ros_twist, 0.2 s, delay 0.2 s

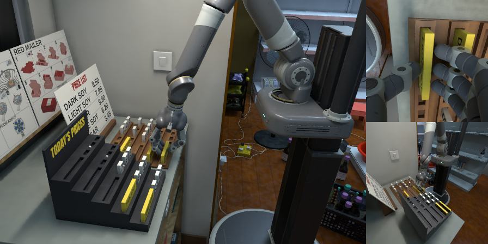R 528 82 905, 17 -2 -98, 98 -13 17, 17, tips 0 -21 176, 30 19 178, 0 19 178, -30 19 178. Base. Camera 478 1088 1541, -1 -89 -46, -100 -1 4

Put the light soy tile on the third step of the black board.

twist: {linear: {x: 0.000, y: 0.000, z: 0.000}, angular: {x: 0.00, y: 0.00, z: 0.00}}
gripper: {position: 0.010}
thumb: {thumb_x: 0.000, thumb_y: -0.005, thumb_z: 0.000}
index: {index_x: 0.000, index_y: 0.000, index_z: 0.000}
middle: {middle_x: 0.000, middle_y: 0.006, middle_z: 0.000}
ring: {ring_x: 0.000, ring_y: 0.008, ring_z: 0.000}
cmd_vel: {linear: {x: 0.000, y: 0.000}, angular: {z: 0.00}}
